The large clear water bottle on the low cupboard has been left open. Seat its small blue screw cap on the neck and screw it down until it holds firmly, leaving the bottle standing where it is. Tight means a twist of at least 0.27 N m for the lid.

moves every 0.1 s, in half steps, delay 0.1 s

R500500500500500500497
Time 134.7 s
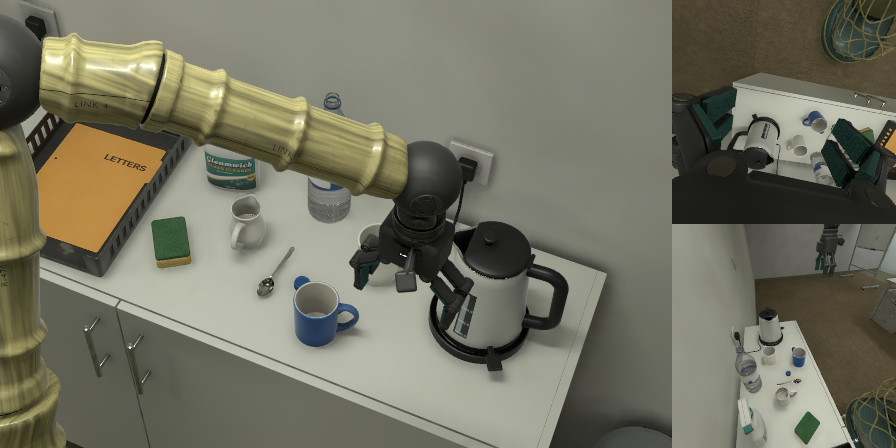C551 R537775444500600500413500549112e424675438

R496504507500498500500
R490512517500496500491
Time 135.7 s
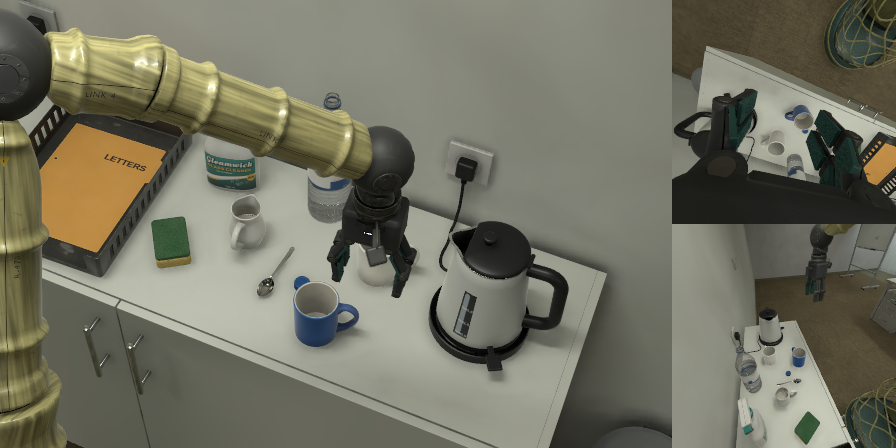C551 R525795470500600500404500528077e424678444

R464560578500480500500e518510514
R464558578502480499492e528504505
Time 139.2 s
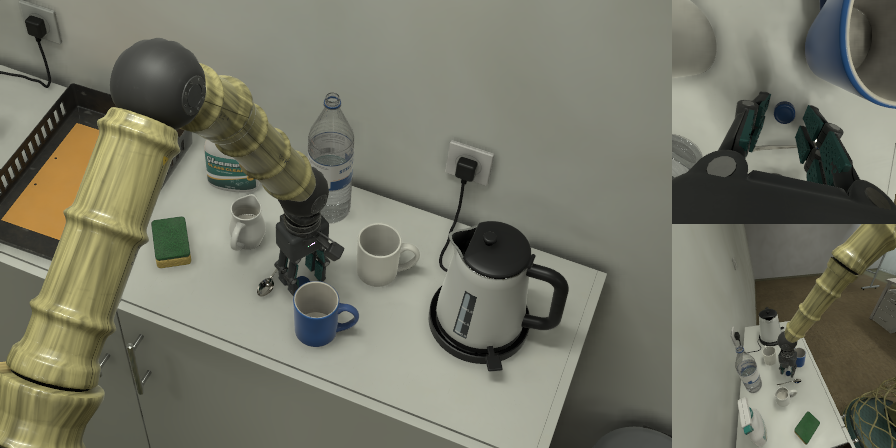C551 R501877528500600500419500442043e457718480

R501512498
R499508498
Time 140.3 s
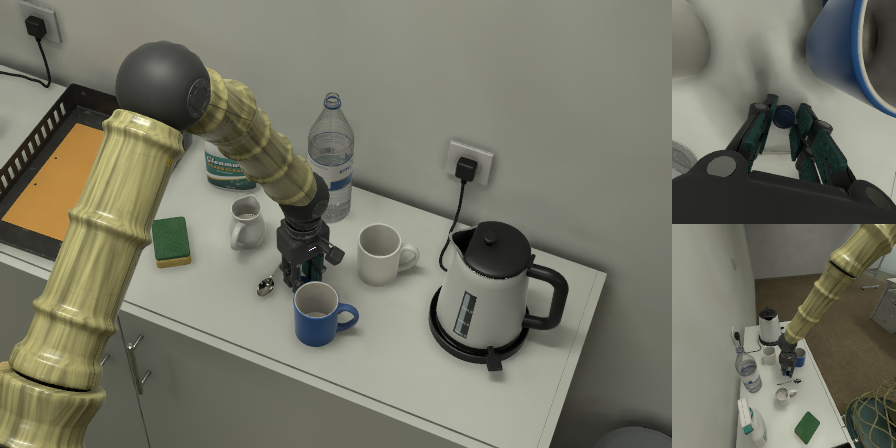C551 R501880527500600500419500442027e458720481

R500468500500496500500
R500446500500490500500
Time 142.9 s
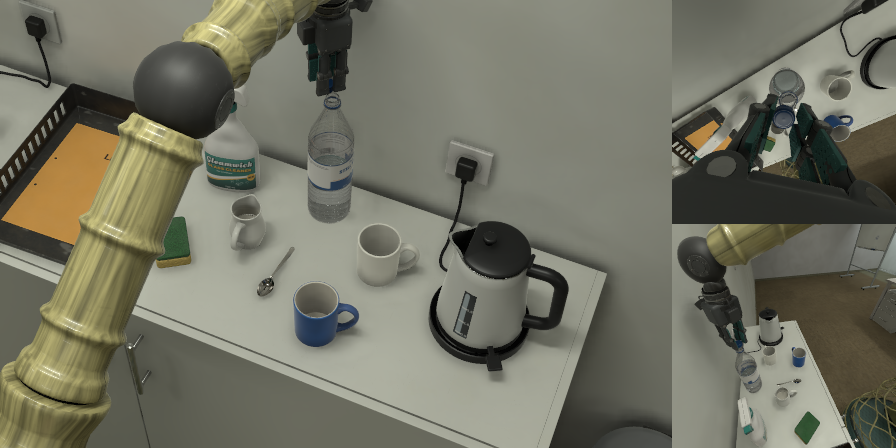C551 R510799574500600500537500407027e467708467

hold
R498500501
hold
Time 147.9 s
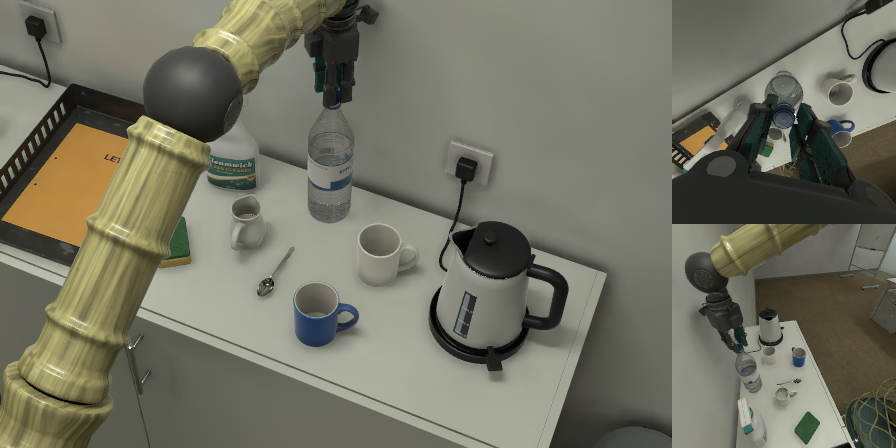C551 R513805574500600500537500407027e469711469

hold
hold
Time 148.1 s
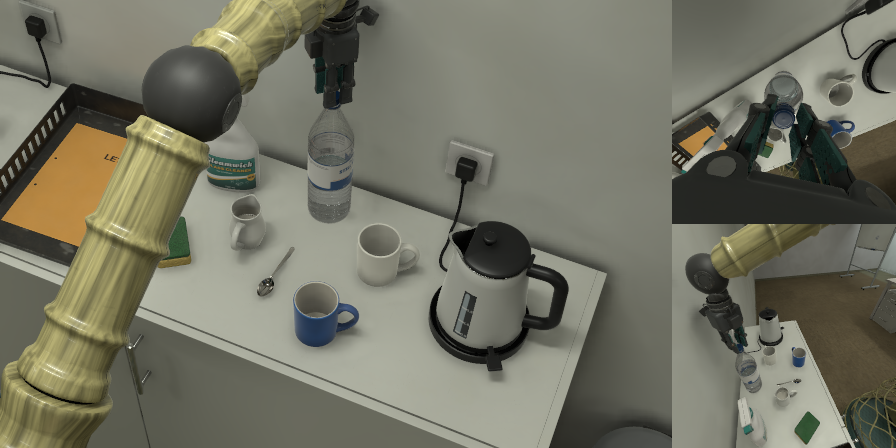C551 R513806574500600500537500407027e469711469

R498508501500526500500
R498510501500556500500
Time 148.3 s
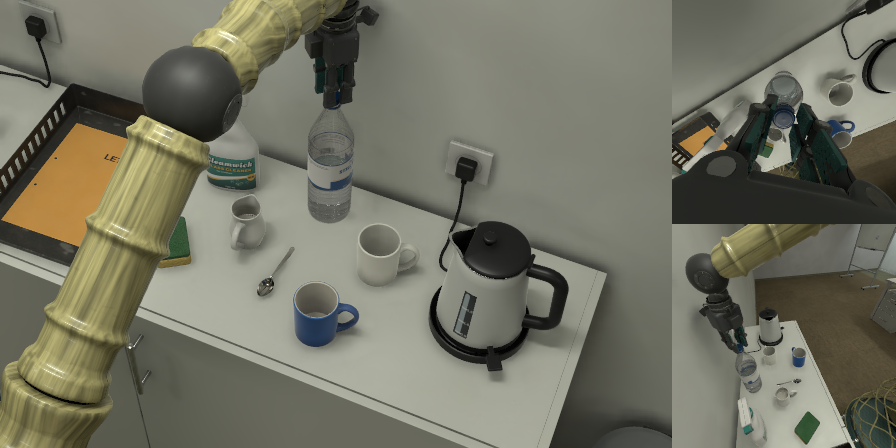C551 R513806574500600500534500406027e469711469

R498512501500580500500
R498514501500594500500
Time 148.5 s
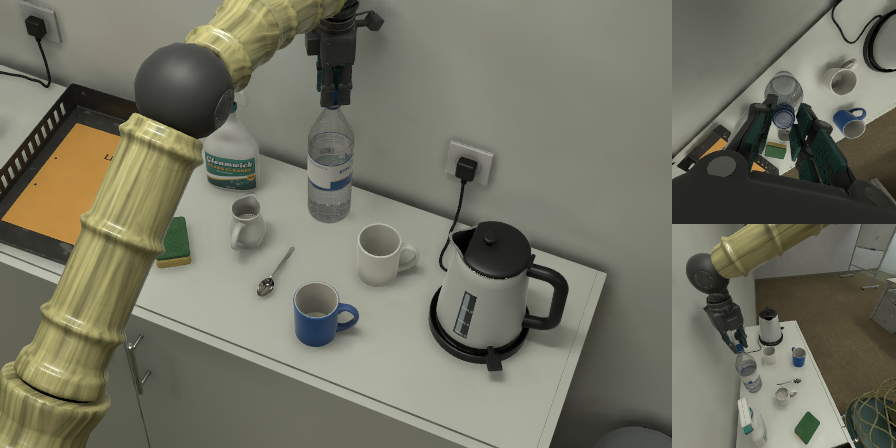C551 R513806574500600500509500400027e466711470

R500516500500602500500e449506528
R499518502498606501500
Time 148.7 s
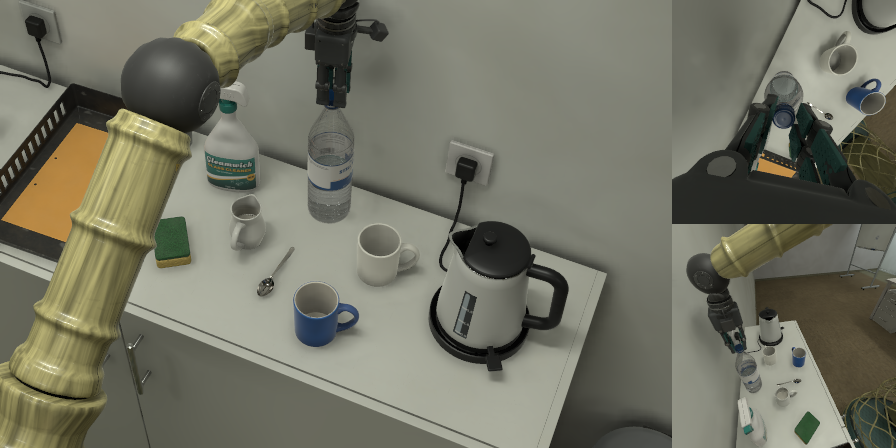C551 R513806574500600501473501404027e462711472

R499520502498608499500
R501520502499608498500
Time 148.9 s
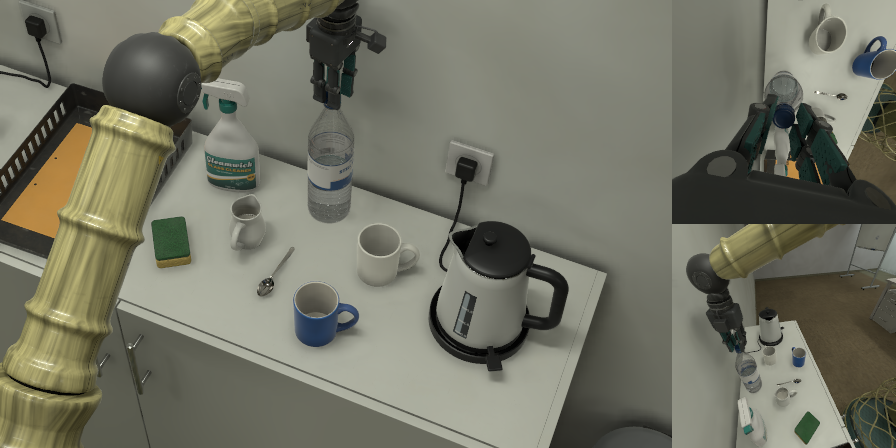C551 R513806574500600500437500422027e457711475

R500522500500610500500
R501524502498608501500e455522533
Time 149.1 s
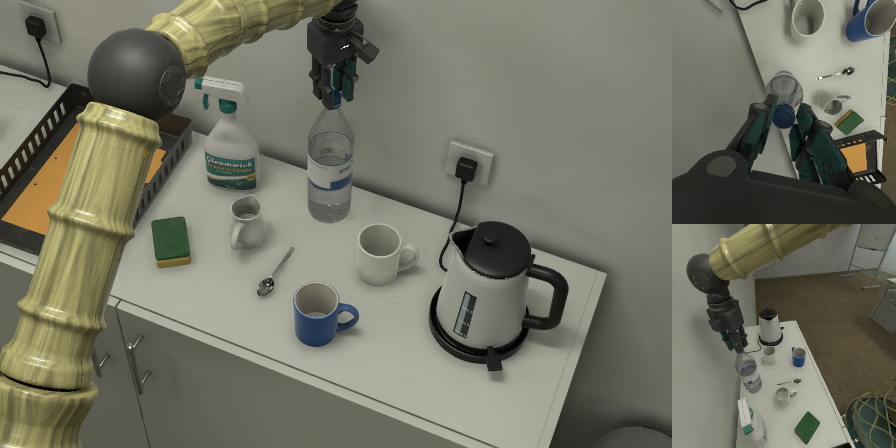C551 R513806574500600501411500454027e452712478

R501526504498608499500e453526535
R501528504498608499500e457528532
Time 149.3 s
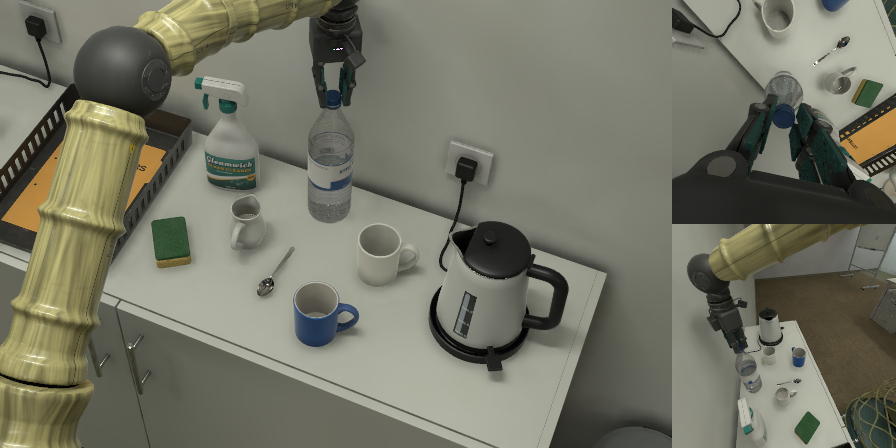C551 R513806574500600501400500493027e447713480

R502530501498608501500e460530529
R502532501500606500500
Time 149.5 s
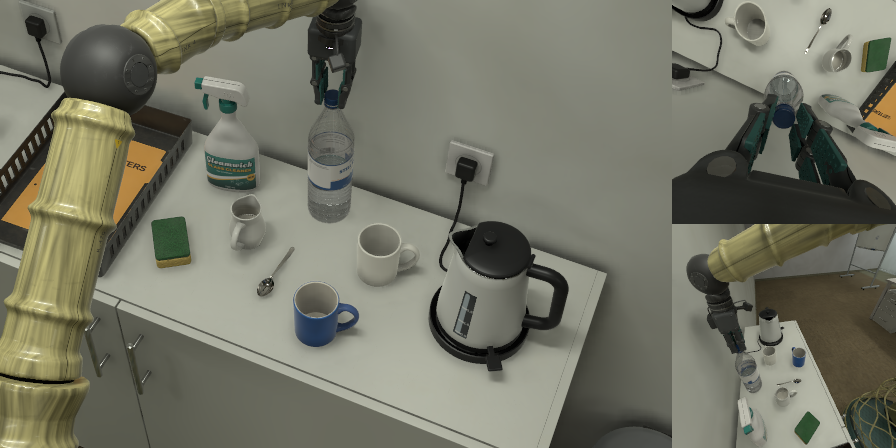C551 R513806574500600501406500533027e442716483

R501532504498600501500
R501534504498594501500e488522518
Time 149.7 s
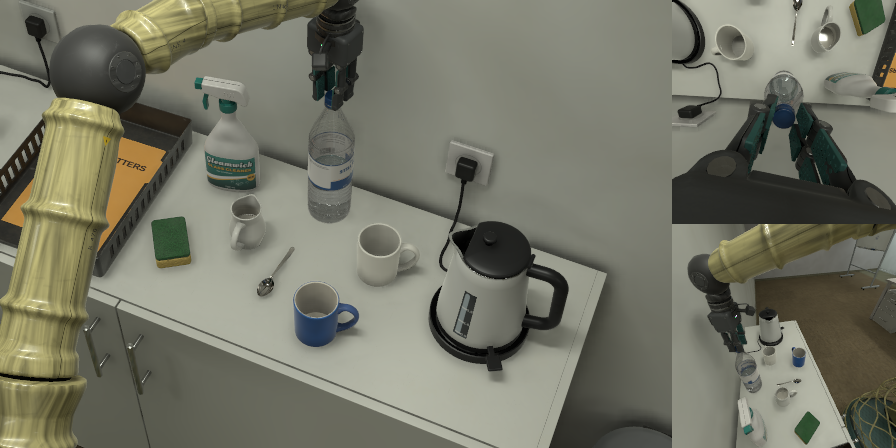C551 R513806574500600501426499567027e438718485

R503534503498592501500e493518512
R503536503498590501500e502512508
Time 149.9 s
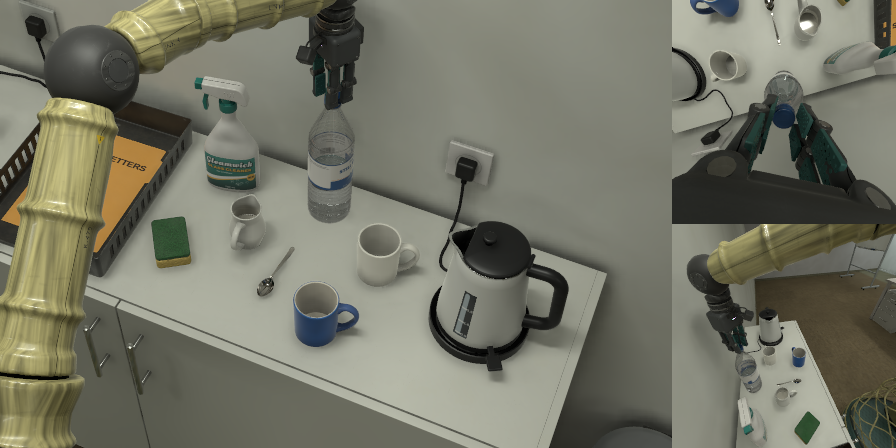C551 R513806574500600501461499592027e436719487

R503538503498590501500e505510505
R503540503498590501500e504512507
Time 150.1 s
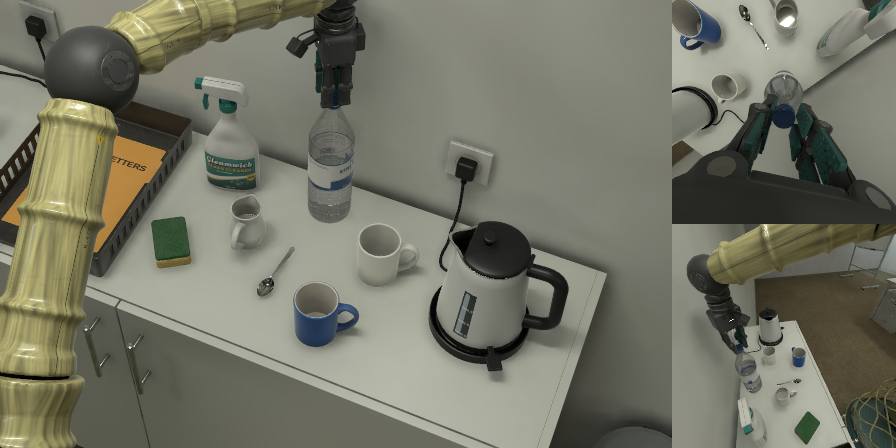C551 R513806575501600501493499600027e436719487

R503540503498590501500e500514508
R503542503498592501500e503510505
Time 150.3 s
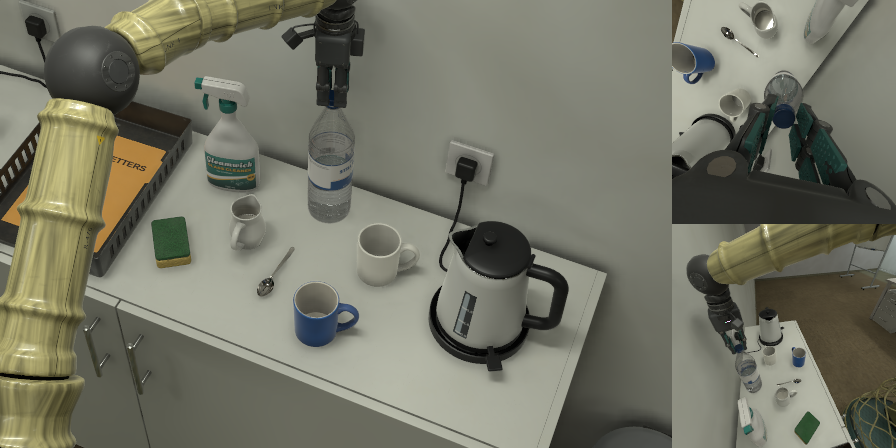C551 R513806575501600500519499598027e436720487

R503544503498592501500e511506501
R505546503501586502500e518504497
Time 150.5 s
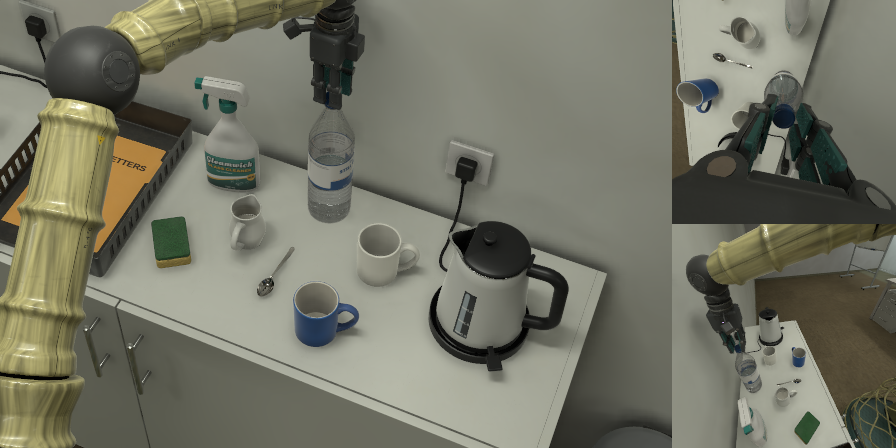C551 R512806575501600500551499586027e436720487

R505546503501578502500e525500493
R503548503499570502500e533498491
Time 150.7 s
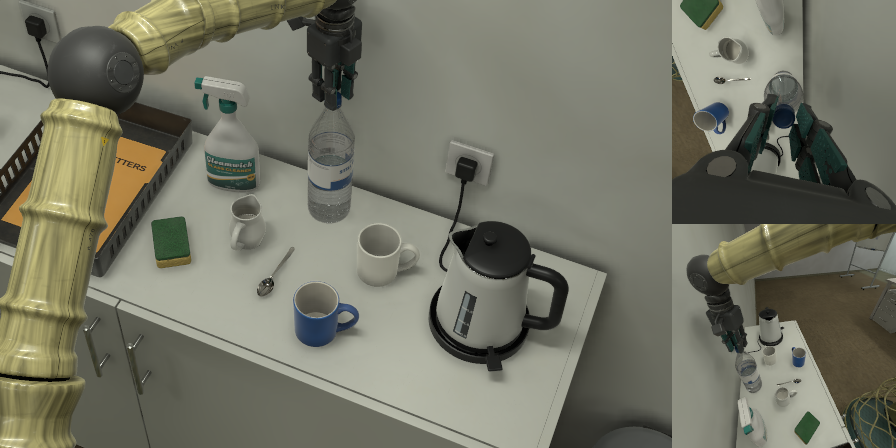C551 R513806575501600500579499561027e439718485

R503550503498564501500e535496491
R505552503501556502500e522504498
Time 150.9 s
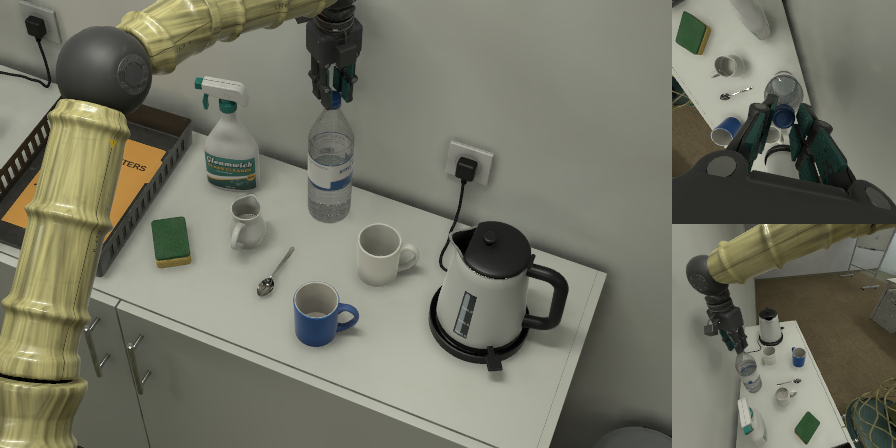C551 R512806575501600500589499545027e441717485

R505554503501550502500e511510503
R503554503499546502500e513510503
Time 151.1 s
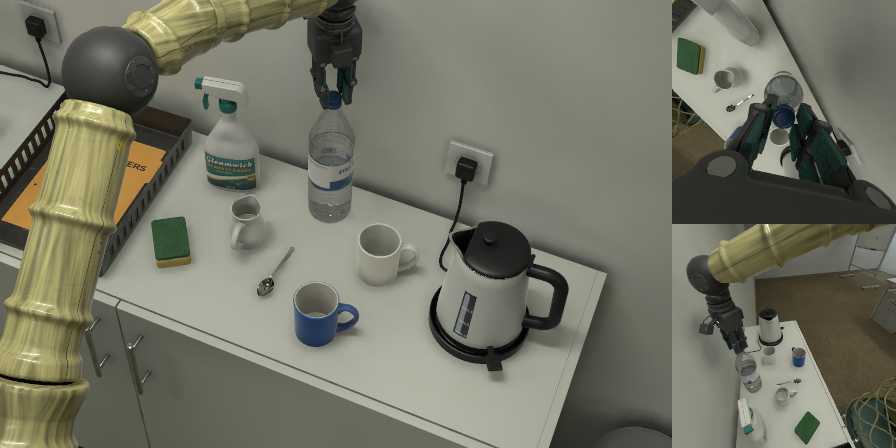C551 R513806575501600500597499523027e443716483

R501556502499544502500e506512507
R501556502501540502500
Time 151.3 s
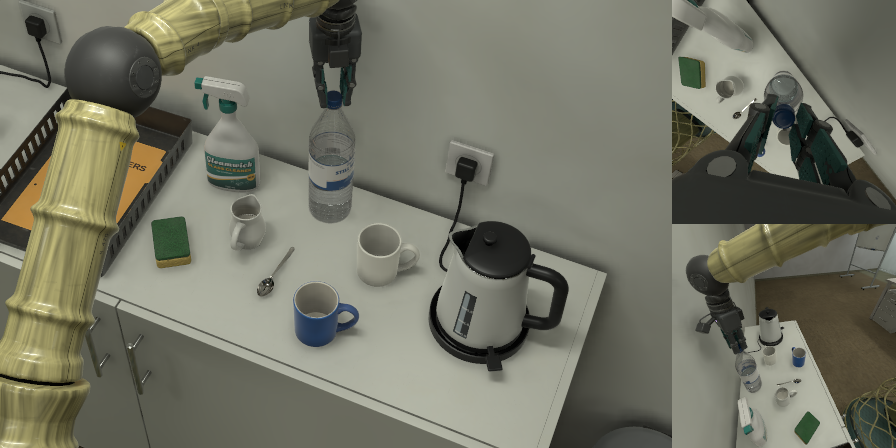C551 R513806575501600500599499511027e444716483

R501556502499536502500
R501556504499530502500
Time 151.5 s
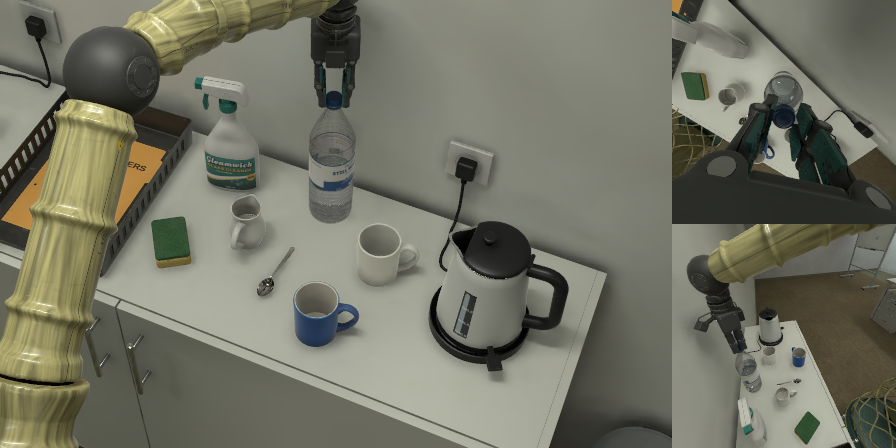C551 R513806574501600500600499498027e443716483

R501556504501524502500
R501556504501516502500
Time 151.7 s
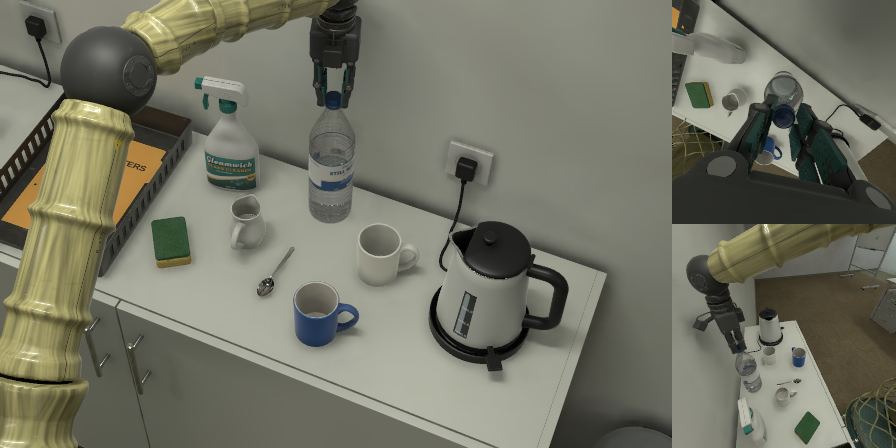C551 R513806575501600500599499489027e442717484

hold
hold
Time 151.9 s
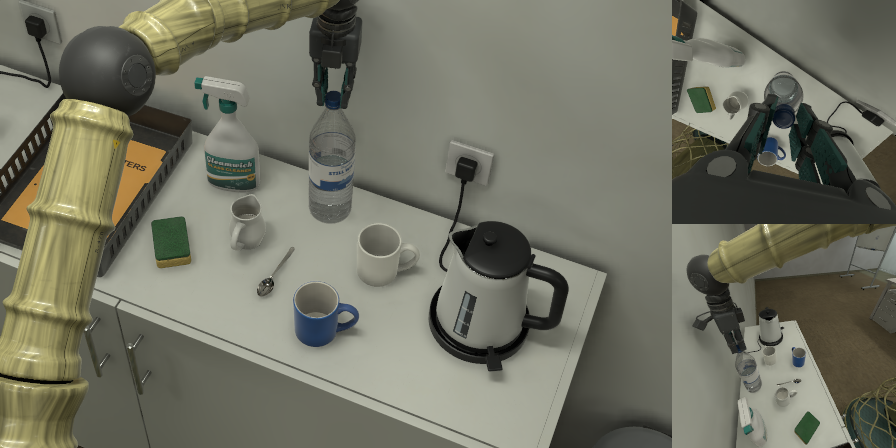C551 R513806575501600501599499485027e442717484

R501558504499514502500
R501560504499526502500
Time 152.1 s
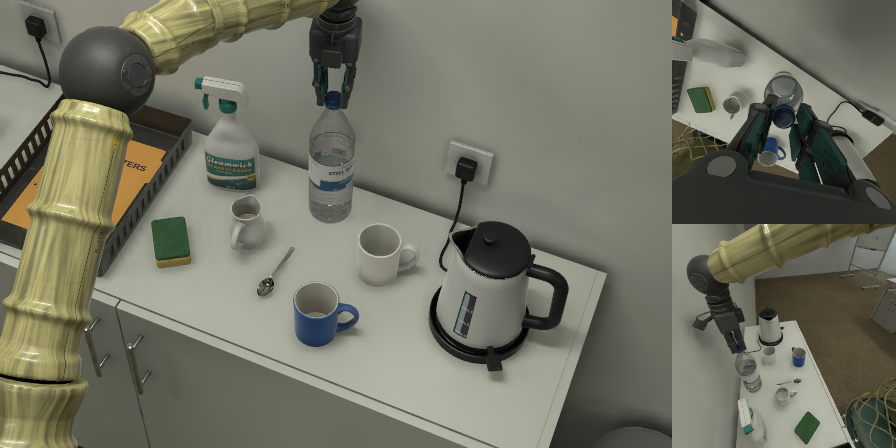C551 R513806575501600500599499484027e442717484

R499560504500526500500
R499560504498522501500
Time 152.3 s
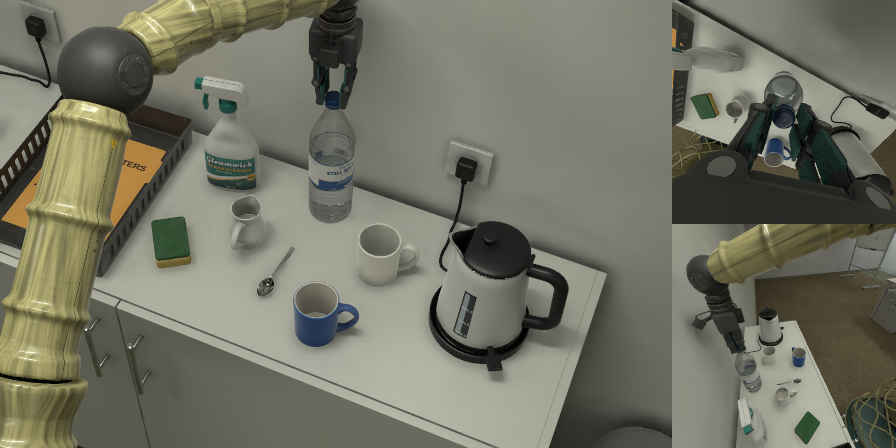C551 R513806575501600500597499475027e441718485

R501560504499514502500
hold
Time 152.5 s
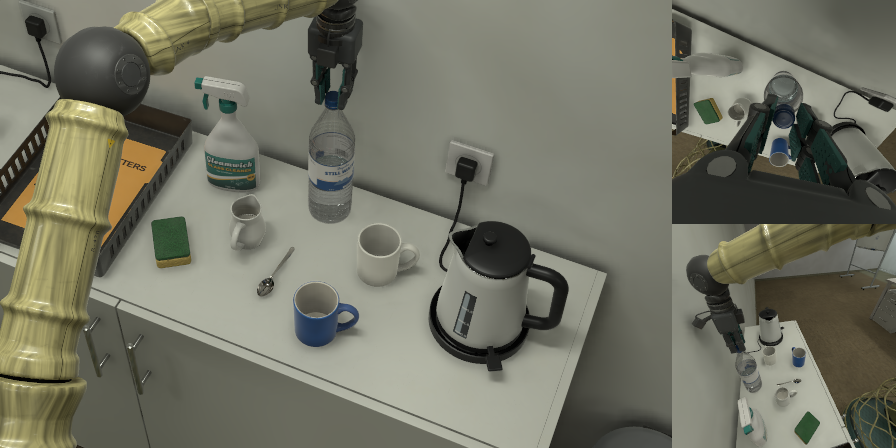C551 R513806574501600500595499469027e440718486

hold
R501546504
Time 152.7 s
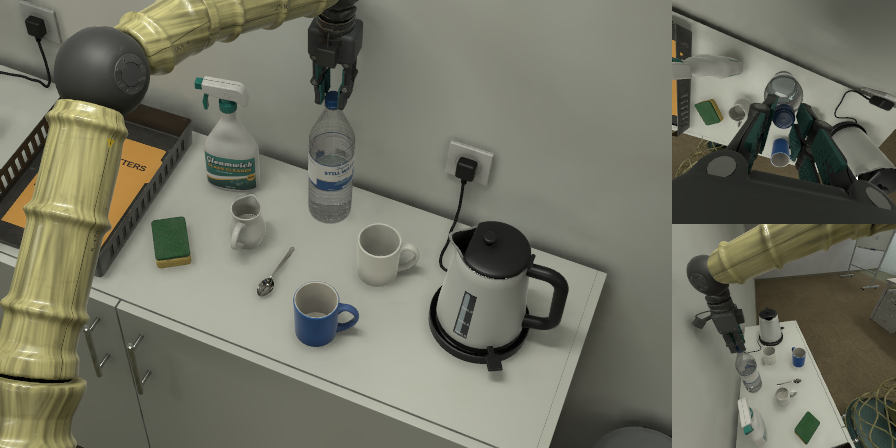C551 R513806574501600500595499468027e440718485

R501532502
R501520502
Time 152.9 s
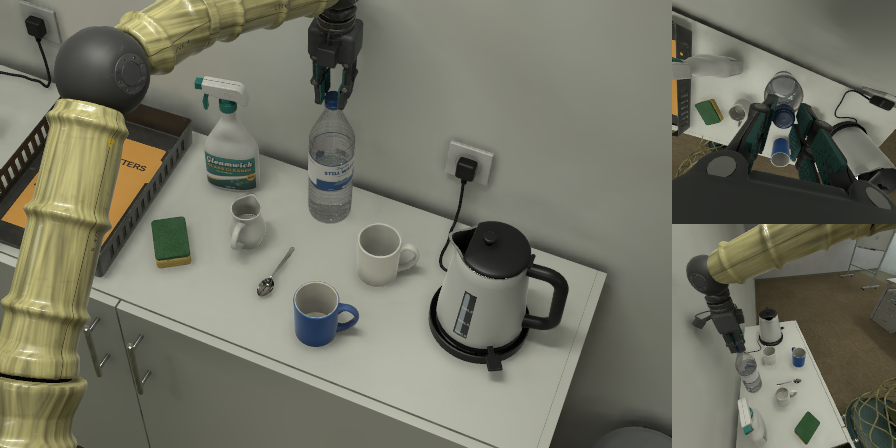C551 R513806574501600500595500468027e440718485

R498512501
R498506501
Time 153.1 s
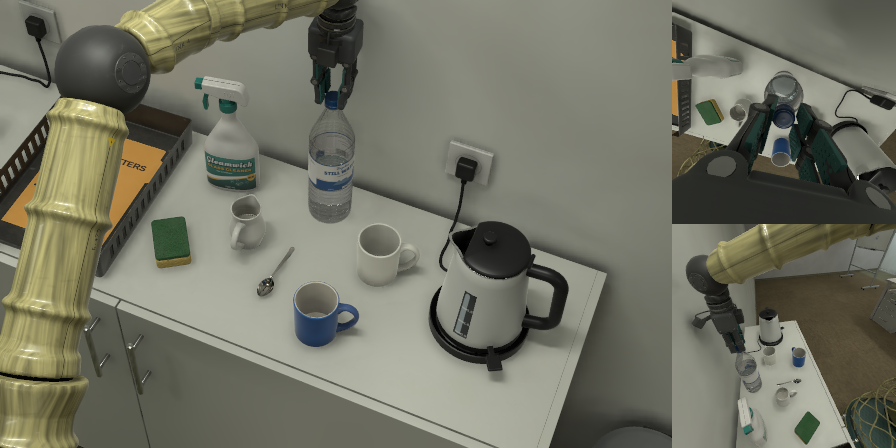C551 R513806575500600500595500467027e440718485

R500504500500502500511
R500502500
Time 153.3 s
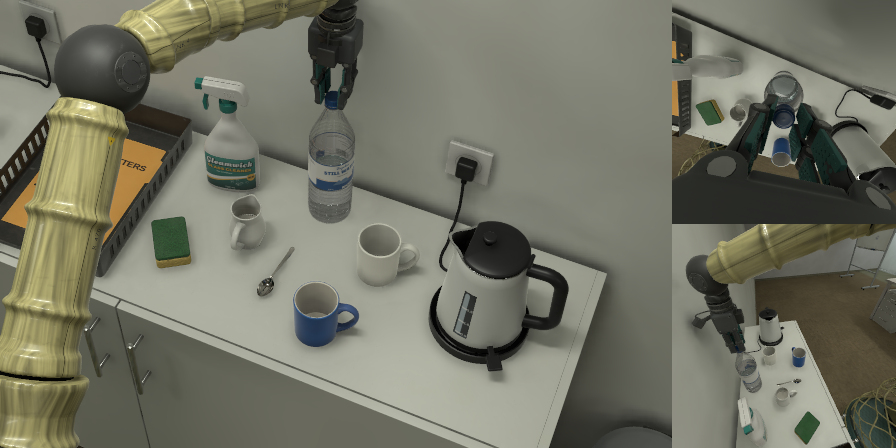C551 R513806575500600500594500467027e439717485

hold
R498500501
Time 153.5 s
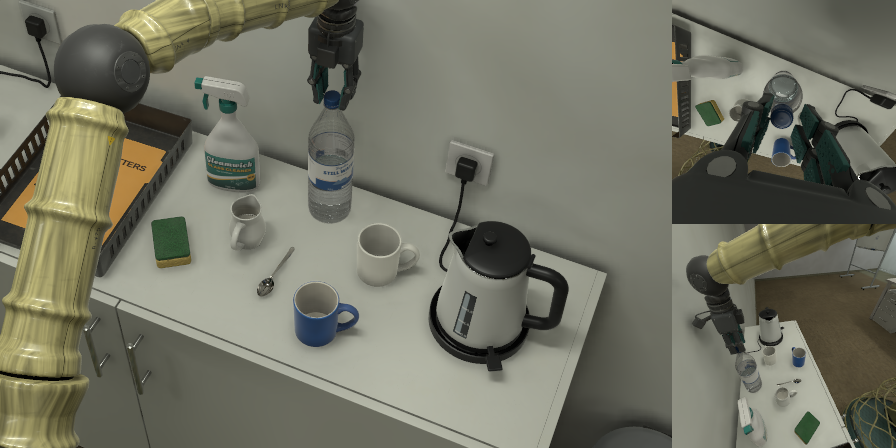C551 R513807575501600500594499467037e439717485

hold
hold
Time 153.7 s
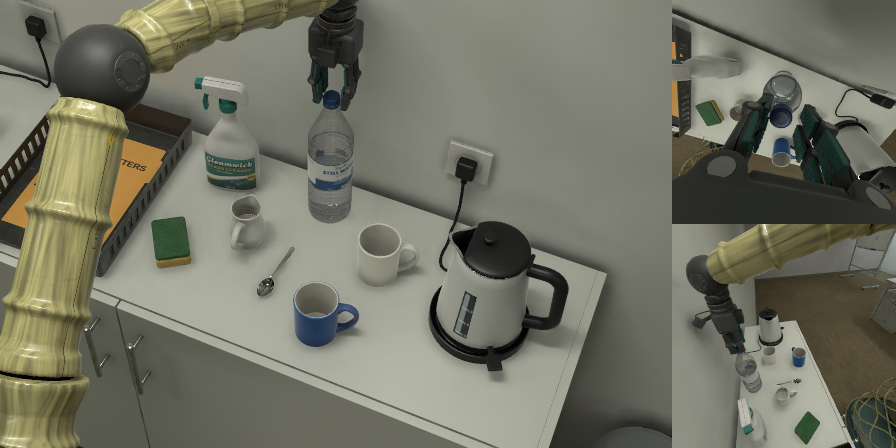C551 R513806574501600500594499467038e439717485

hold
hold
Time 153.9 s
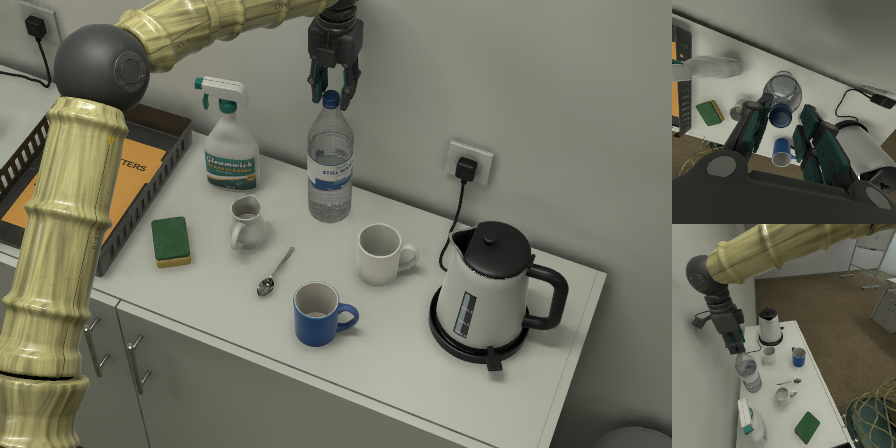C551 R513806575501600500594499467038e439717485

R498504501
hold
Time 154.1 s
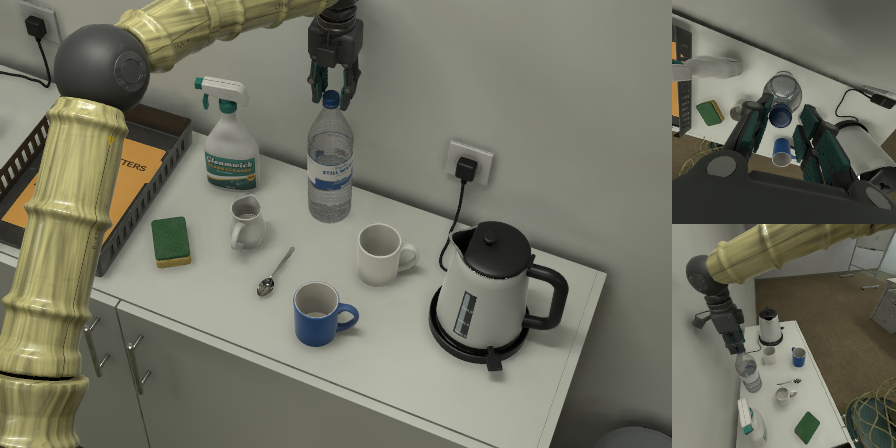C551 R513806575500600500594500467038e439717485

hold
hold
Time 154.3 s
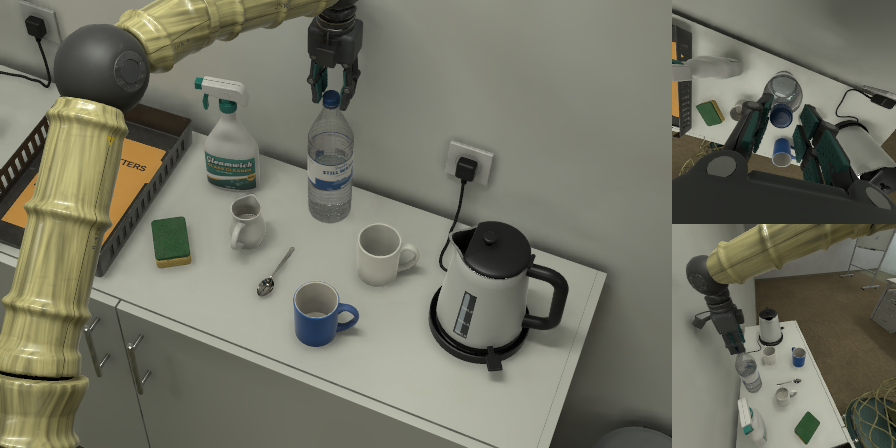C551 R513807575500600500594500467038e439717485

hold
hold
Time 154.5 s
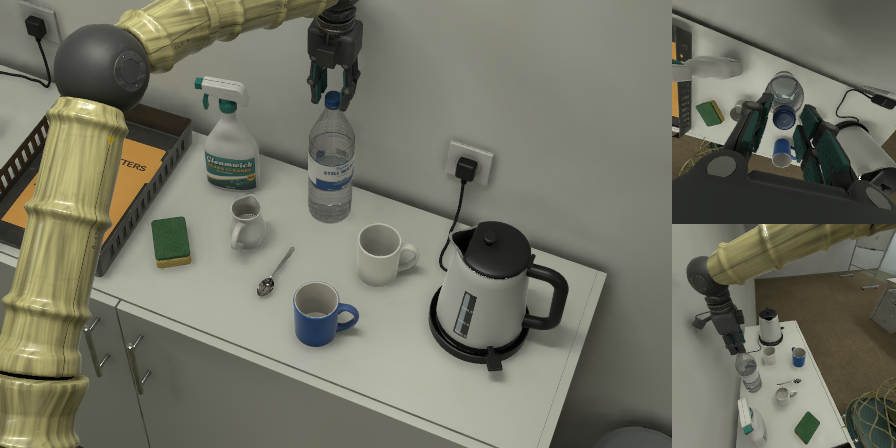C551 R513807575500600500594500467038e439717485

hold
hold
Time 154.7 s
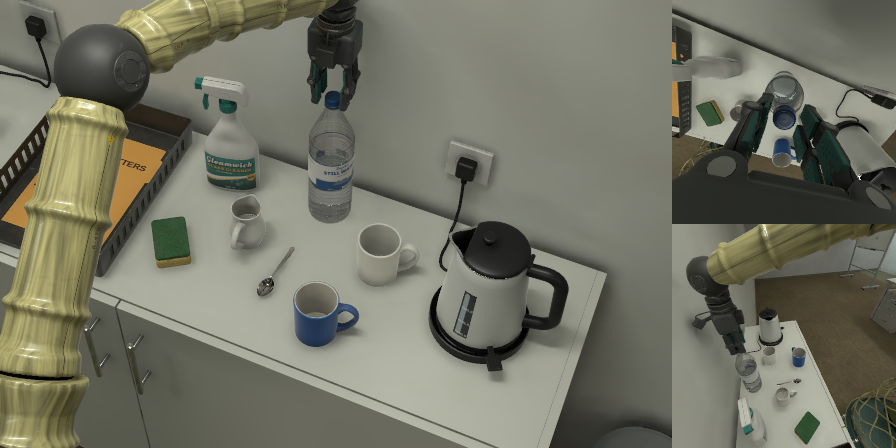C551 R513807575500600500594500467038e439717485

hold
R500498500
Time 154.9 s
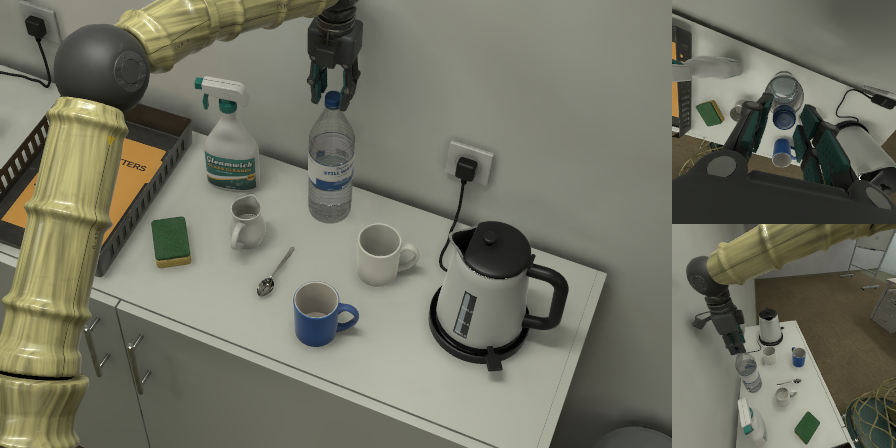C551 R513807575500600500594500467038e439717485

R500496500500500500503
R500492500
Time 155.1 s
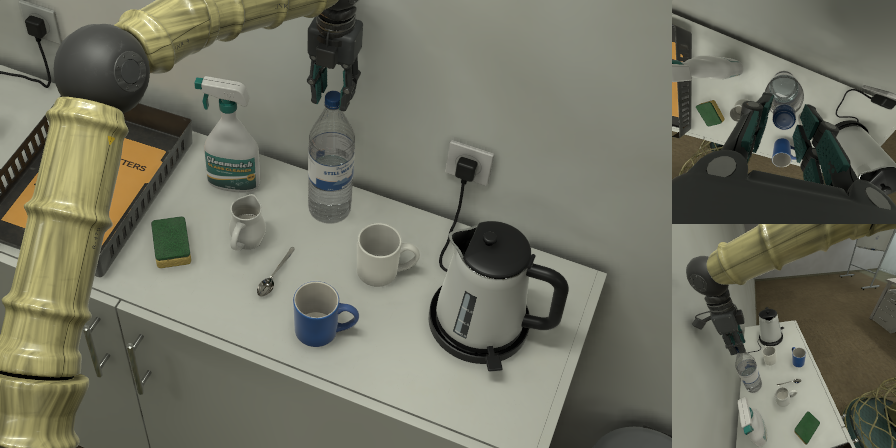C551 R513807575501600500594500467038e439717485

R500486500
R498480501
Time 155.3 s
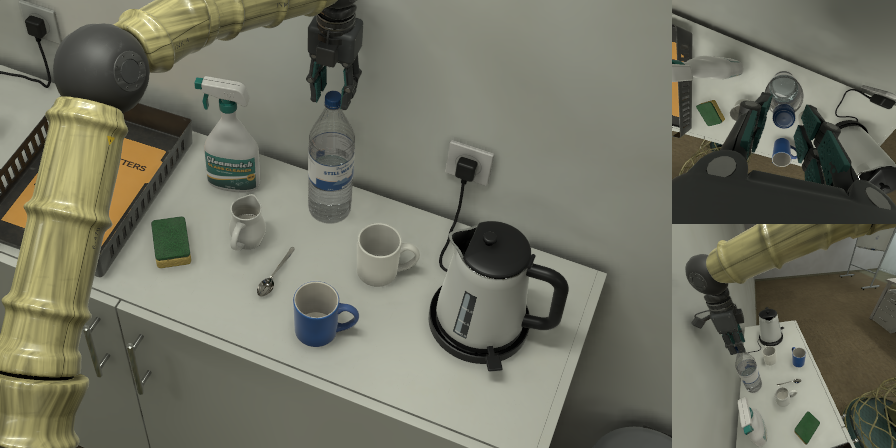C551 R513806575501600500594500467041e439717485

R498474499501500502504
R496460493
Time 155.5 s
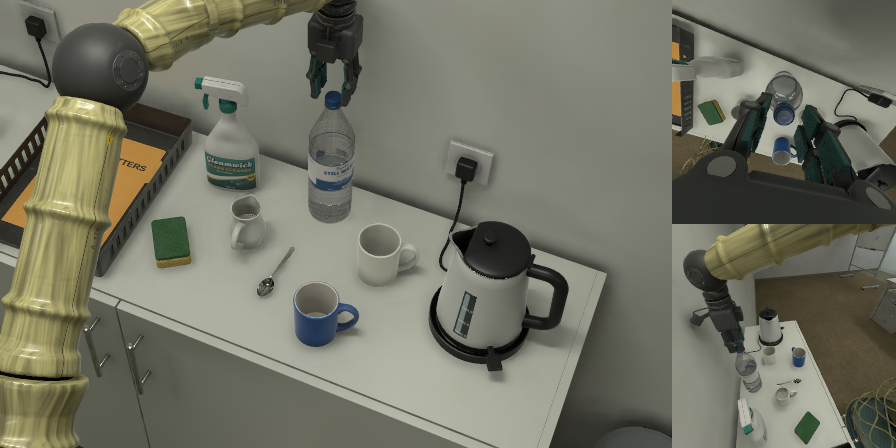C551 R513803575500600500594500467045e439716484

R494446483500500500523
R486440469
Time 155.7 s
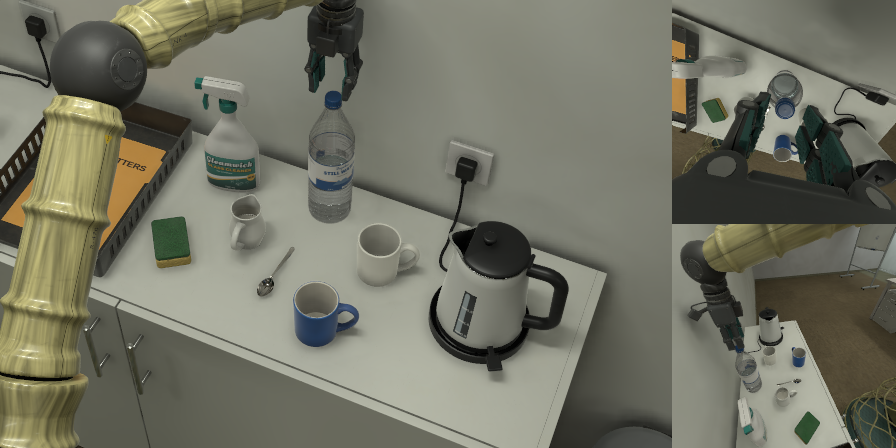C551 R512798574500600500594500467049e439714483

R478444454500500500540e477446459
R476456446498500501532e483442451
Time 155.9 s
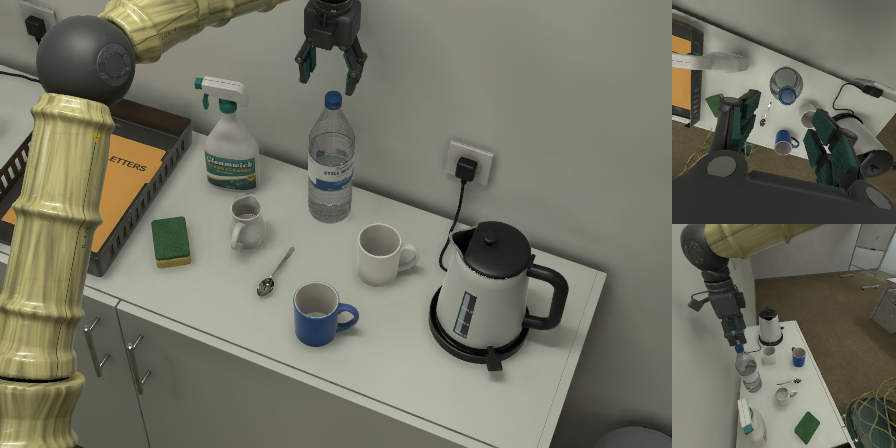C551 R510791568500600501594500467080e435707478

R478468446498500501532e494442446
R483482459e497456457
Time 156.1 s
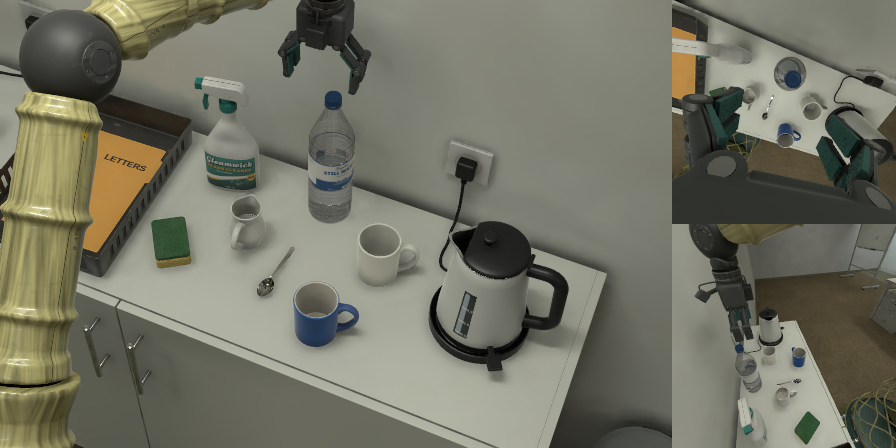C551 R508788563500600500594500467106e434703475

R489490474
R493498489
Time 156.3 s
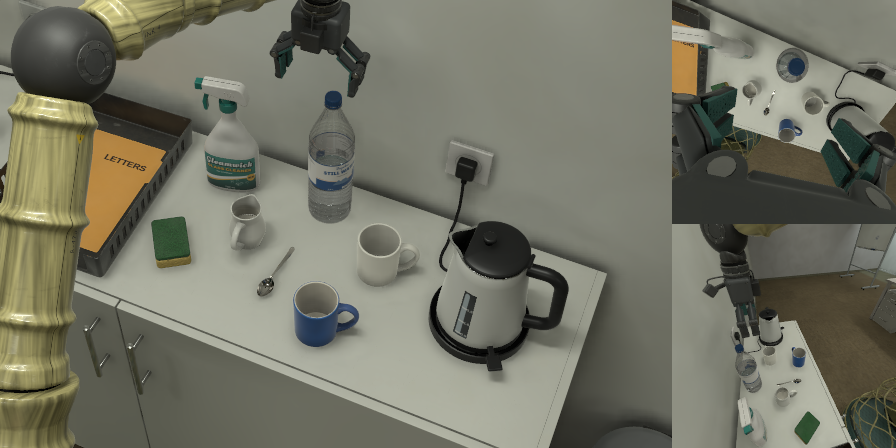C551 R506786559500600500594500467111e433698469

hold
hold
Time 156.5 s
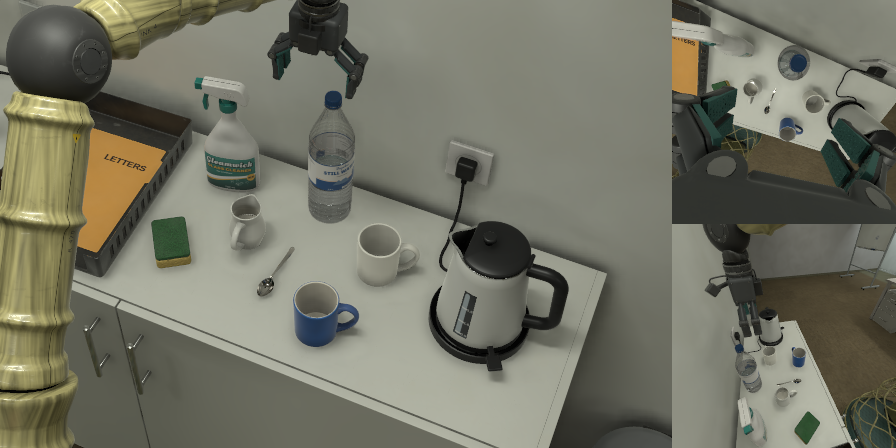C551 R506786559500600500594500467111e433697468

hold
hold
